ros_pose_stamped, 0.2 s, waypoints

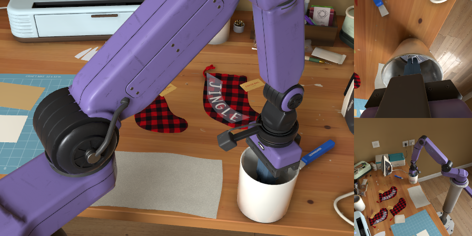R 307 -340 68, 0 0 -100, -85 -52 0, 2. Camera -253 -243 731, 73 9 -68, 11 -99 -1
pose: {position: {x: 0.3073, y: -0.3398, z: 0.0685}, orientation: {x: -0.872, y: 0.489, z: 0.002, w: 0.001}}
gripper: {position: 0.0019}

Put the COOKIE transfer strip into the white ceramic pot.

pose: {position: {x: 0.3073, y: -0.3398, z: 0.0575}, orientation: {x: -0.872, y: 0.490, z: 0.000, w: -0.001}}
gripper: {position: 0.0279}
